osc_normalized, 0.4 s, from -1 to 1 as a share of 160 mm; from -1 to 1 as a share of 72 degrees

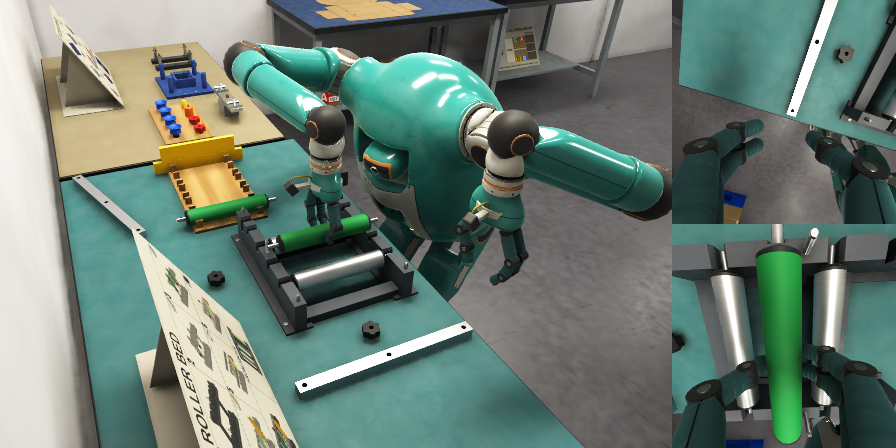R 414 105 108, 0 0 -100, -25 -97 0, 31, tips 0 -24 144, 12 24 146, -12 24 146. L 344 437 191, 1 0 -100, 0 -100 0, 46, tips 0 33 146, 12 -30 147, -12 -30 147. Base. Camera 1018 825 765, -55 -62 -56, -76 65 2

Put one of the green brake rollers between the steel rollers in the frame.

[0.002, 0.018, -0.017, 0.000, 0.000, 0.000, 0.74, 0.000, 0.000, 0.000, 0.000, 0.000, 0.000, 0.000, 0.000, 0.000, 0.000, 0.000, 0.000, 0.000, 0.000, 0.000, 0.27, 0.000, 0.000, 0.000, 0.000, 0.000, 0.000, 0.000, 0.000, 0.000, 0.000, 0.000, 0.000]
